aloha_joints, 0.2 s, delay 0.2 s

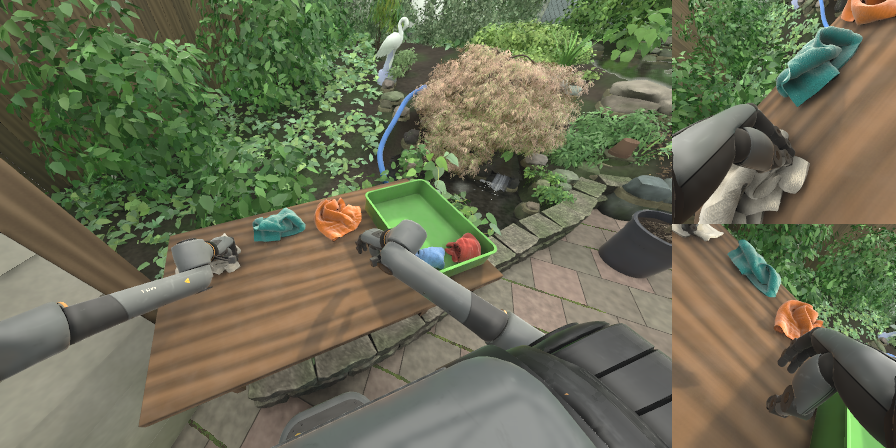R joints -8 42 -19 120 22 -60 24, 490 -266 70, 0 0 -100, 98 18 0, 45, tips 17 16 124, 26 77 125, 6 78 125, -15 78 121. L joints 58 50 -93 81 28 -28 72, 660 165 24, 4 0 -100, -96 26 -4, 0, tips 16 -44 124, 24 -51 125, 6 -49 124, -13 -51 120. Torso joints 706. Base. Camera 124 -26 681, 64 -23 -73, -33 -94 0
[1.019, 0.870, -1.630, 1.420, 0.495, -0.484, 1.262, 0.00, 0.016, -0.044, 0.124, 0.024, -0.051, 0.125, 0.006, -0.049, 0.124, -0.013, -0.051, 0.120, -0.141, 0.729, -0.328, 2.099, 0.381, -1.044, 0.412, 0.47, 0.017, 0.016, 0.124, 0.026, 0.077, 0.125, 0.006, 0.078, 0.125, -0.015, 0.078, 0.121, 0.706, 0.000, 0.000, 0.000]

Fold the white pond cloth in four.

[0.989, 0.888, -1.624, 1.512, 0.406, -0.543, 1.345, 0.00, 0.021, -0.071, 0.111, 0.023, -0.034, 0.117, 0.006, -0.041, 0.121, -0.013, -0.050, 0.120, -0.139, 0.728, -0.330, 2.096, 0.380, -1.044, 0.411, 0.47, 0.017, 0.017, 0.124, 0.026, 0.077, 0.124, 0.006, 0.077, 0.125, -0.016, 0.078, 0.121, 0.707, 0.000, 0.000, 0.000]
